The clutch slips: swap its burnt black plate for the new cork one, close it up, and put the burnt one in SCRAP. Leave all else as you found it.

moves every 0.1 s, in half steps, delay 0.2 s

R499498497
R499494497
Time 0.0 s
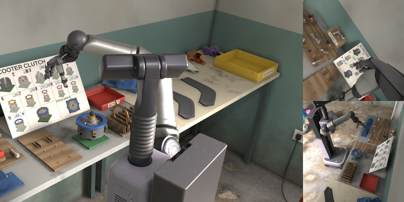C528 R424644550500600500417500556081t513490603i518589604m503590605r489590602e516620539

R499482496e500484500
R499466496e500466500
R499448496e501452498
R501438498e499448497
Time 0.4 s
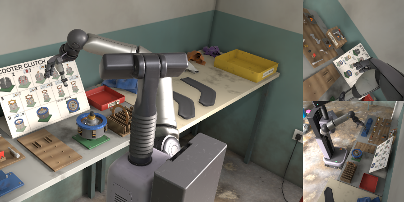C528 R424642550500600500417500556081t513490603i518589604m503590605r489590602e516619538

R501442498e499448497
R501446498e500450500
R499448497e500450500
R499450497e500450500
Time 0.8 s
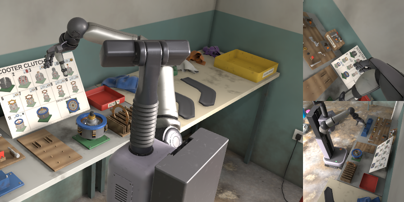C528 R424631550500600500417500556081t513490603i518589604m503590605r489590602e516608538

R499452497e500450500
R499454496e502452501
R499460496e503454503
Re503468505
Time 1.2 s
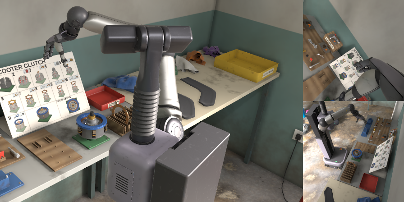C528 R424622550500600500417500556081t513490603i518589604m503590605r489590602e516599538

R501490498
hold
hold
hold
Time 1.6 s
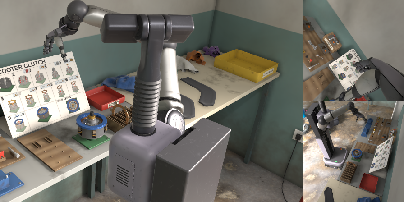C528 R424620550500600500417500556081t513490603i518589604m503590605r489590602e516595539

hold
B498497503
B492491508
B485482514
B480474520
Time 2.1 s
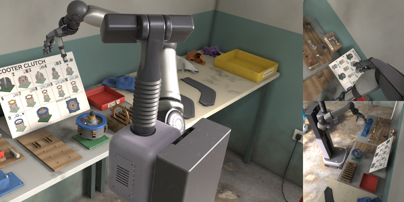C528 R424620550500600500417500556081t513490603i518589604m503590605r489590602e516595539

B475467526
B470461531
B466456535
B463452539
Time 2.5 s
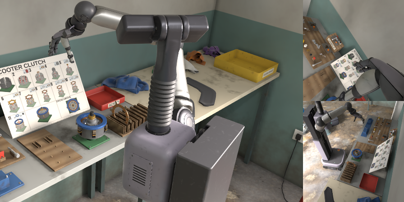C528 R431619548500600500414500551081t513490603i518589604m503590605r489590602e524595543

B461449541
B460448542
B460448542
B461448542
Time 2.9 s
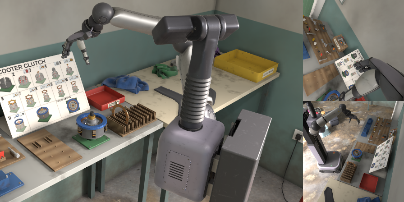C528 R444619547500600500409500541081t513490603i518589604m503590605r489590602e537595552

B462450540
B464454537
B468459533
B473464529
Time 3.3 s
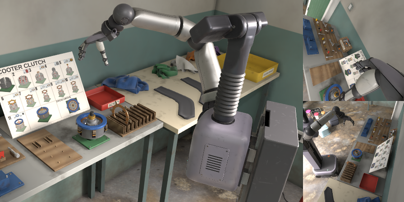C528 R460619547500600500404500528081t513490603i518589604m503590605r489590602e551595564

B477471524
B482478518
B489486512
B495494505
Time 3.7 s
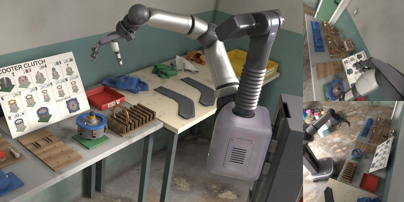C528 R471619549500600500402500519081t513490603i518589604m503590605r489590602e561595575

hold
hold
hold
R502498501
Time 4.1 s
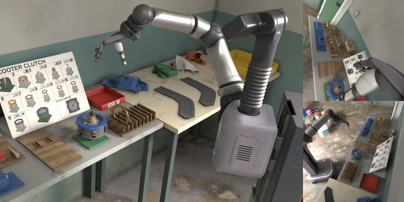C528 R473619548500600500402500518081t513490603i518589604m503590605r489590602e561595576

hold
hold
hold
hold
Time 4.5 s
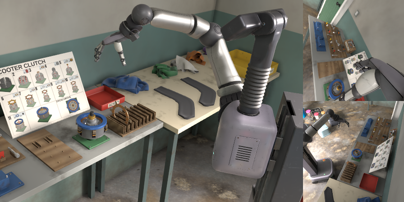C528 R472619549500600500402500518081t513490603i518589604m503590605r489590602e561595576

Rr500496501
Ri501500500m501500500r500476499
Ri502500500r501449481
Rm502500500r502449459
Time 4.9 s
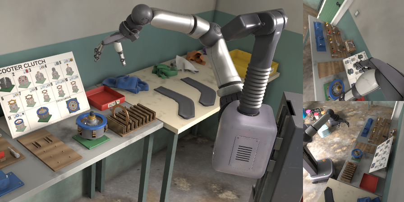C528 R472619548500600500402500518081t513490603i518589604m503590605r489588603e561595576

Rr503470458
Rr502492471
Rr500499488
Rr500500495
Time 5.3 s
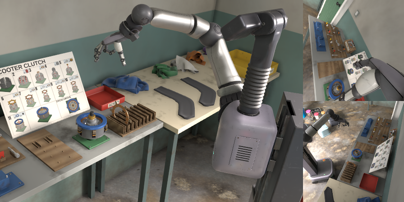C528 R472619549500600500402500518081t513490603i520589604m505590605r492534563e561595576

hold
R499502492499496502500r500500499
R495506482496490502500
R489514467492480503500
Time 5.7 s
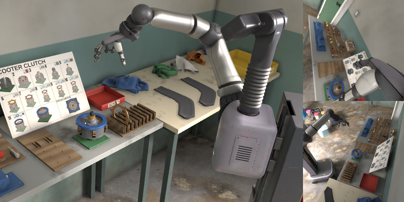C528 R472619548500600500402500517081t513489603i520589604m505590605r492534556e561595576

R483520453488470505500e489512506
R479526436481462510500e486516509
R477526424475454513500e484520512
R476524412470450519500e481526515
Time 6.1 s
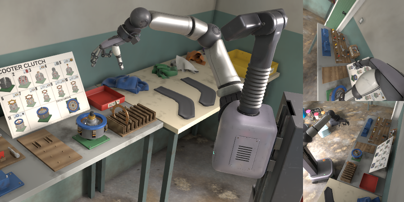C528 R469623541498600492400498501081t513489603i520589604m505590605r492534556e559597577

R477518405465448525500e479532518
R477512402458452533500e477536520
R477502405454456540500e477542523
R476490415449466546500e477546523
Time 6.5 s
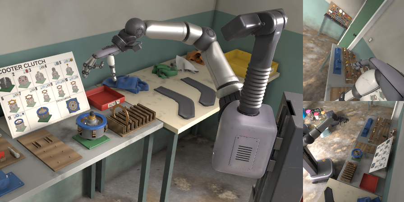C528 R465627524490595470406481472081t513489603i520589604m505590605r492534556e556602580

R471480430448478550500e479550524
R467474453447494552500e479552524
R460474479448510550500e482554524
R454482510451526547500e485556524
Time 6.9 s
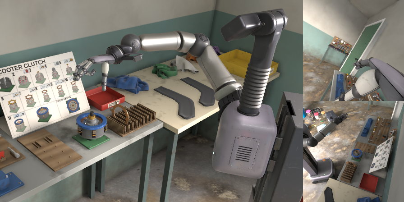C528 R459623510471575440422446469081t513489603i520589604m505590605r492534556e552610584

R449496537457544540500e486558522
R448514566465558531500e489560522
R451540590476570516500e492560522
R459566608486578501500e496558520
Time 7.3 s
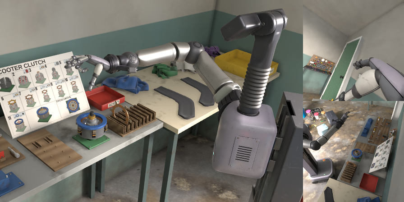C528 R449621515441546434436423504081t513489603i520589604m505590605r492534556e549620588

R472590617495582488500e498552517
R491612620504580474500e502548515
R510626616512576462500e505546515
R530632609517570454500e507544514
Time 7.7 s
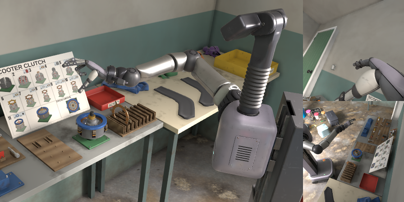C528 R443633534419544461443425535081t513489603i520589604m505590605r492534556e549628590

R548632597521562446500e505544512
R562626584523552443500e508540512
R570614569522544442500e508534509
R572600555521536446500e506526505
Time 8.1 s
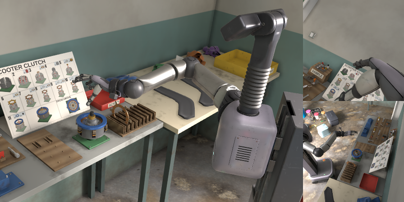C528 R448657554427568500441438552081t513489603i520589604m505590605r492534556e550636593

R568580544517528451500e506522505
R560562531514520457500e507516504
R548544524511514467500e505510504
R533528513508510478500e505510504
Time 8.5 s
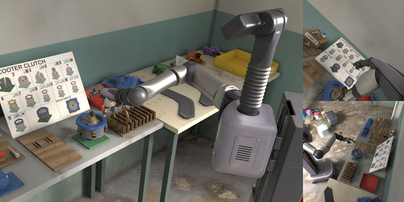C528 R462676565455587522435452558081t513489603i520589604m505590605r492534556e551642594

R519512506505506488500e503504503
Re498500499
hold
hold
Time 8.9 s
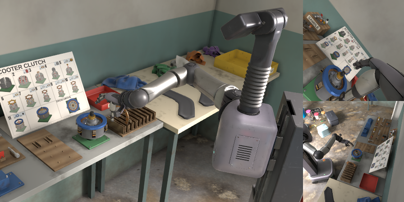C528 R468681568468591528432458560081t513489603i520589604m505590605r492534556e552643595

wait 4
R501496496
hold
hold
hold
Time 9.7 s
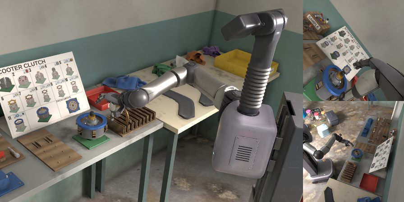C528 R468681568469591528432458560081t513489603i520589604m505590605r492534556e552643595

R499506502502500501500t500505501i500492501m500495500
R497512503t500512501i500485501m500488500
R498520506503500503500m500488500
R496522507503500505500t500513500i500489500m500488500
R498524509505498507500t500512500i500489500m500488500
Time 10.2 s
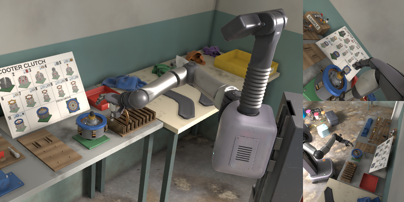C528 R467682568468590529432457560076t513494604i520581606m505585605r492534556e552643595

R498526509t500513500i500488500m500488500
R498526509505500504500t500513500i500488500m500488500
R496524510505500504500t500511500m500488500
R496526507505500504500t500509500i500495500m500495500
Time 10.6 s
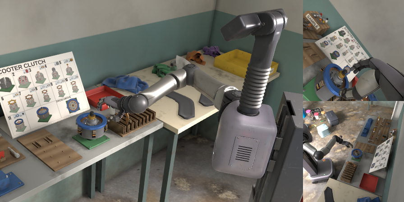C528 R467687571465589530434453558042t513511605i520565605m505568605r492534556e552646595

R495524509503500505500t500503500i500496500m500495500
R496524507505500507500t500503500m500497500
R496524507t501513496i499492498m500492497r500500499
R498524506505500504500t500502500i500499500m500498500r500500499
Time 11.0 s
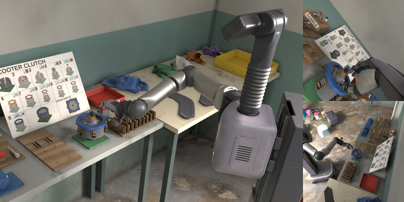C528 R466691573462587533435450558025t513520605i520558606m505559605r492534556e552648595

R496524505505500504500i500501500r500501500
R496524502506500505500r500500501
R496524502505500507500e495518496
R496524502e495518496
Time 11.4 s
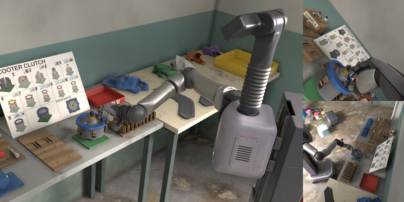C528 R465696574460585535436447556019t513524604i519555605m505556605r492534555e551649594

R496524502503500505500t500499500e497516497
R496524502e494512495
R497524500e494510495
R499522502e498514496
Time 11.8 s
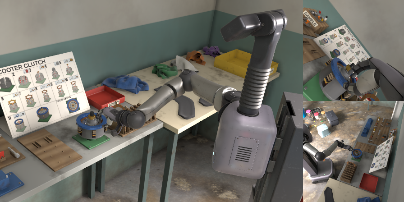C528 R464701575457582537438443555021t513522604i519556605m505556605r492534556e550652594

R499520502e498514496
R496510505e498504499
R492504506e498502499
R489498506
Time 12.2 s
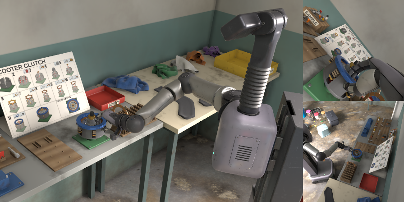C528 R463705575457582537439443555022t512522604i519556605m505556605r492534556e550654593

R488496508
R492494506
R495490503
R497486503t501504500
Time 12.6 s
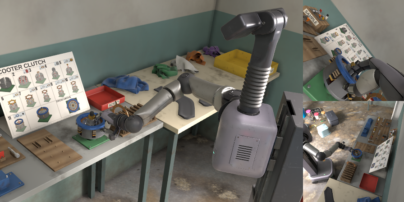C528 R461705577457582537438443555024t512519605i519556605m505556605r492534556e549654593

R499484502502500501500t501506499
R500480500
R498480499t501509499
Rt501511498
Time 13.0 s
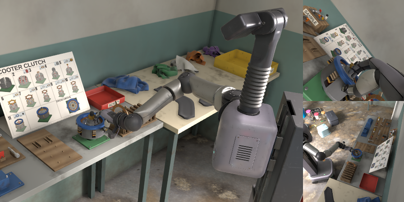C528 R461704577457582537438443555028t512516605i519556605m505556605r492534556e550653593

R498484499t501513498
Rt501513498
Rt501512498
hold
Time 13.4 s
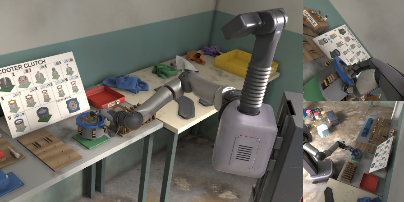C528 R461701577457582537438443554025t512519605i519556605m505556605r492534556e550653593

hold
R502502501498500499500t501511498
R504506498498500496500
R504514498497500495500
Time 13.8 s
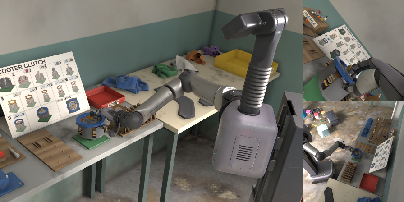C528 R461701577457582537438443554023t513521605i519556605m505556605r492534556e550653593

R501516498495502493500
R500514500488502487500t500506498
R499508502483502480500t500503499
R500504503479500476500t500501500
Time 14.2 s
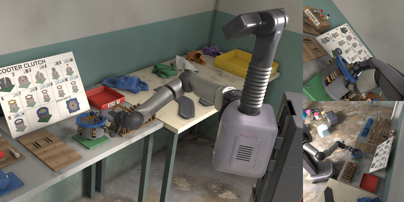C528 R462703576460585535436447556016t513528603i519556605m505556605r492534556e550653593

R500500503480500474500t500499500
R499498502477500475500t500498500
R497494500476500473500t500497500
R496494499474500472500t500497501
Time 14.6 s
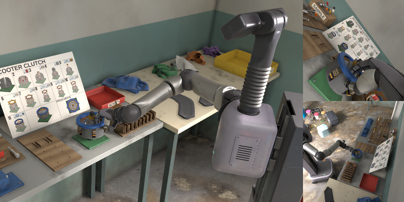C528 R463704576473593524430464562016t513528603i519556605m505556605r492534556e550650594

R496492499474500472500t499497501
R494494500476500473500t499498501
R496494502477500475500t500498500
R497496500485500481500
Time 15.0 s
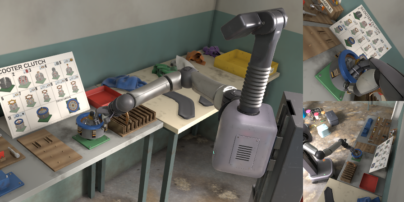C528 R462704576492599507426489566020t512523604i519556605m505556605r492534556e549647593

Rt500499500m500501500
Rm500502500
hold
hold
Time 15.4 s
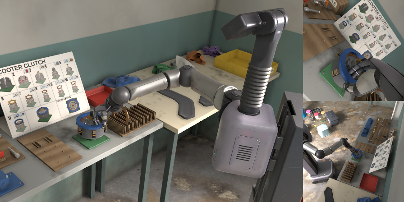C528 R462703576500600500425500566021t512522604i519556605m505555605r492534556e548646592

Rt500505500i500495500m500496500
hold
Rt500505500m500496500
Rt500499500i500495500m500495500
Rt500499500i500495500m501500500
Rt501508498i500497499m500497499r500500499
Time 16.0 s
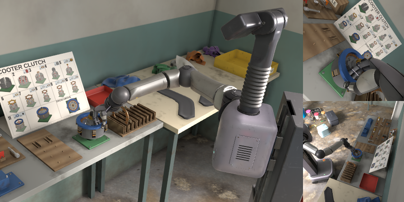C528 R462703576500600500425500566015t512525605i520552605m505552605r492534556e548646592

Rt502518494i499495497m500495497r500500497
Rt503524491i498492496m499492496
R501496498t502522492
R501492498i499490497m499491496r500500498
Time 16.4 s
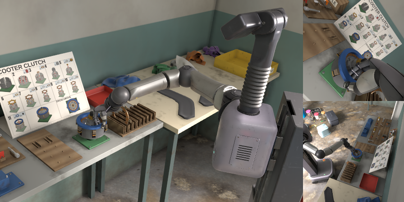C528 R462703576500600500425500566012t513526604i520551605m506551605r492534554e548646592

R501482498r500500498e507502504
R501468498t503520493r500500498
R501446498
R500422497i498489496m500490495r500500498
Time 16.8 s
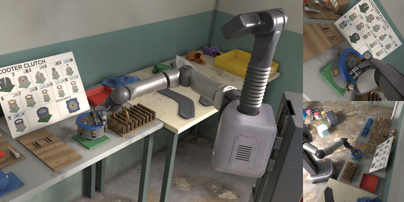C528 R462702576500600500425500566011t512527604i520551605m505551605r492534552e548646593

R493414483
R480426462
R466452433t503519493r500501498
R452478410
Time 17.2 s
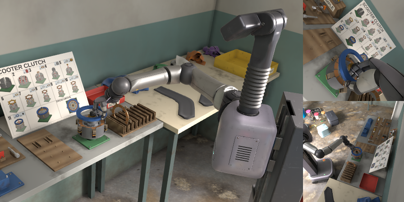C528 R461690575500600500425500566011t512528604i520551606m506551605r492534550e547641592

R445498396e429500435
R443518392e429510427
R445534393t504519493r500501499e429524420
R448548396e435526414
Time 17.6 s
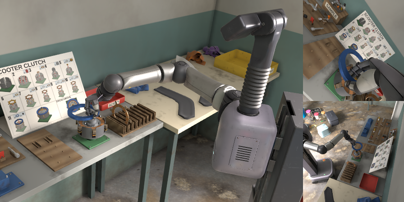C528 R453686559500600500425500566011t512528604i520551606m506551605r492535548e535640581

R454562407
R461576423
R471590445
R481606467
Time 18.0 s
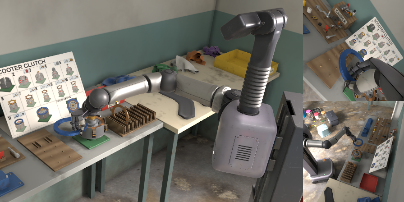C528 R444694543501600500425501566011t513528604i520552606m506551605r492536547e526644569

R490606484
R495590493
R498566496
R500544497
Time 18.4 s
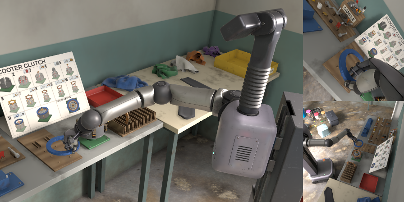C528 R440712536501600500425501566011t513528604i520552606m506551605r492536547e522652559

R501528498
R501516498
R501510498
hold
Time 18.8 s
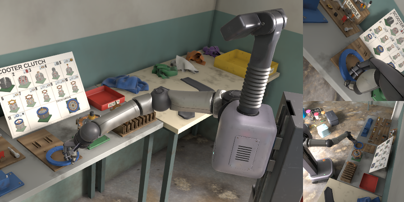C528 R439723536500600500425500566011t513528604i520552606m506551605r492536547e521658556

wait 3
Rt502514496i498491497m499493497
Rt501505499i499497499m500497499
Rt500499500i500501500m500501500
Rt500498500i500502500m500502500
Rt500497500i500504500m500504500
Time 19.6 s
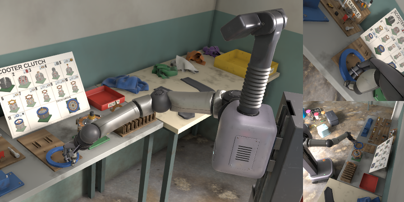C528 R439724536500600500425500566012t513526605i520552606m506551605r492536547e521658555

Rt500496500i500505500m500504500
Rt500496500i500505500m500505500r500499504
Ri500505500r500498505
Rt500499500r500498506
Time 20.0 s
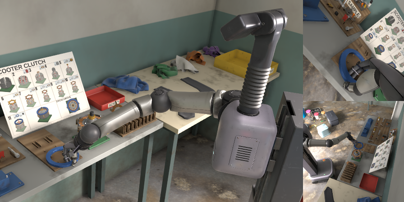C528 R439724536500600500425500566020t513523605i520556605m506555605r492536547e521658556

Rr500499505
Rm499500500
R501494498
R501488498i501500500
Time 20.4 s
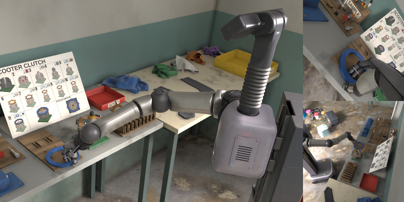C528 R439724536500600500425500566025t513521605i520559605m506558605r492533554e521658556

R503472497i500499500
R503458497i500498500e502486513
R504436495
R504422495
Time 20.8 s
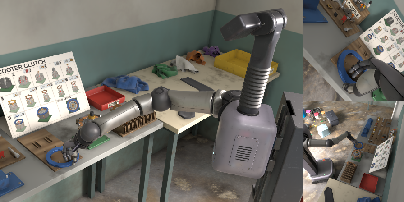C528 R440720536500600500425500566025t513521605i520559605m505558605r492534555e521656557

R504428495
R504444495
R503468497
hold
